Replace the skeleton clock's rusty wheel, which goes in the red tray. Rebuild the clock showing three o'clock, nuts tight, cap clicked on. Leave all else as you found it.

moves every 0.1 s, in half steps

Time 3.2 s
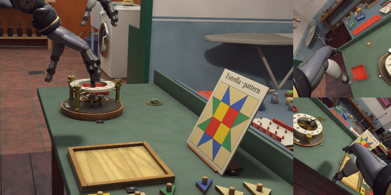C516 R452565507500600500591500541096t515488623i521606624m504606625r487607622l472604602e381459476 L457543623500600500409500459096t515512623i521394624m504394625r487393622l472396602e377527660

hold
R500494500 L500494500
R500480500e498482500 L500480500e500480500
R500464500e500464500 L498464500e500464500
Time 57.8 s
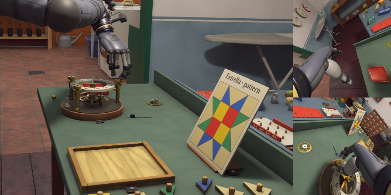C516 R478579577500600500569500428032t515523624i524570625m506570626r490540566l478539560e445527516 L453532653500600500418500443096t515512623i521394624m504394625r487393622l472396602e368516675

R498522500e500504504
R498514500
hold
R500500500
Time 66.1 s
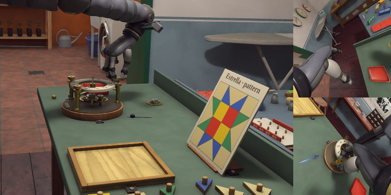C516 R478581577500600501424500435015t515532625i524562625m506561625r490543556l478542551e448517537 L453532653500600500418500443096t515512623i521394624m504394625r487393622l472396602e368516675

R500502496
R500502496498498500500t501515495
hold
Rt502513496i499495499
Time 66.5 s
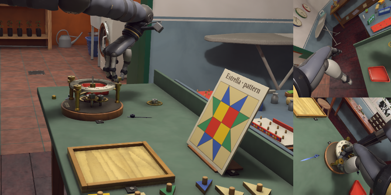C516 R478581577500600500425500433015t514532624i524562625m507562625r490543556l478542551e448517537 L453532653500600500418500443096t515512623i521394624m504394625r487393622l472396602e368516675

Rt502516495i498494498
Rt503518494m499492497
R498494498
R498488498
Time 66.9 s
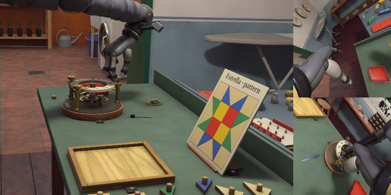C516 R478580577500600500425500434015t515532624i523562625m506561625r490543556l478542551e448517537 L453532653500600500418500443096t515512623i521394624m504394625r487393622l472396602e368516675

R498486498i499493498
R500486500t502514495i499494498m500493497e500482500
R500490500t501512497m500494498e500484500
hold
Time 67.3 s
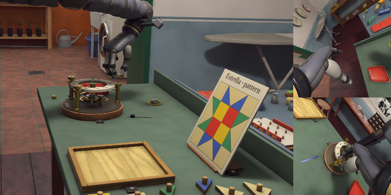C516 R478578577500600500425500434015t515532624i524562625m506562625r490543556l478542551e448514537 L453532653500600500418500443096t515512623i521394624m504394625r487393622l472396602e368516675

hold
Ri499495499
hold
hold
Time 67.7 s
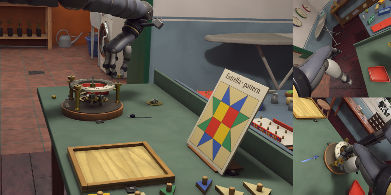C516 R478578577500600500425500434015t515532624i524563625m506562626r490543556l478542551e448514537 L453532653500600500418500443096t515512623i521394624m504394625r487393622l472396602e368516675

Rt501511497
Rt501510497
Rm501495497
Rt501509498i499495499m501495498
hold
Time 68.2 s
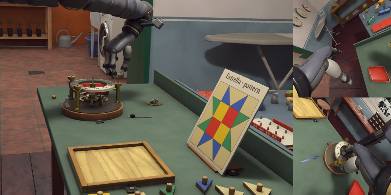C516 R478578577500600500425500434016t515532625i524563625m507562625r490543556l478542551e448514537 L453532653500600500418500443096t515512623i521394624m504394625r487393622l472396602e368516675

Rt501510497
Re498508496
Rt501509497i499496498
Rt501508498
